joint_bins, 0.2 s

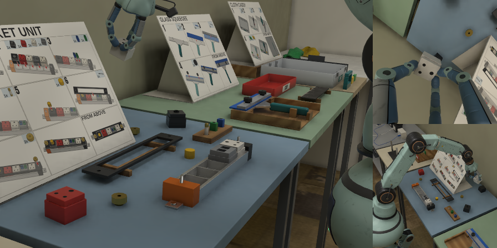R joints 9 20 87 2 39 -109, 606 -90 1015, 40 -6 -91, -13 98 -12, 32, tips 0 -46 147, 11 7 146, -10 7 146. Torso joints 220. Base. Camera -68 913 1145, 42 -87 -26, -89 -45 6

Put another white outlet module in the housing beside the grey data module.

127 125 132 126 126 130 31 128 128 128 128 128 128 128 128 128 128 118 136 128
